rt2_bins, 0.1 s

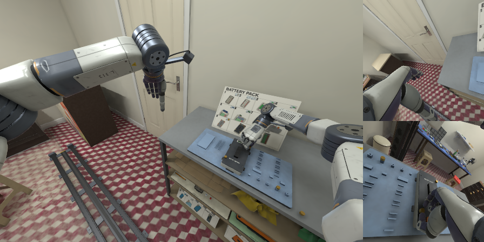R 506 -496 43, 1 1 -100, -32 95 1, 8, tips 17 31 107, 18 63 108, 6 44 74, -10 40 66, -21 39 60. L 589 -40 341, 0 0 -100, -100 0 0, 96, tips 15 12 123, 21 -106 124, 4 -106 125, -13 -107 122, -28 -104 102. Base. Camera 136 -20 563, 79 -18 -58, -23 -97 0

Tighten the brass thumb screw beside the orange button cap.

0 128 128 128 129 129 146 234 128 128 128 128 128 128 128 128 128 128 128 128 128 128 128 128 128 128 128 128 128 0 128 128 128 128 128 128 128 128 128 128 128 128 128 128 128 128 128 128
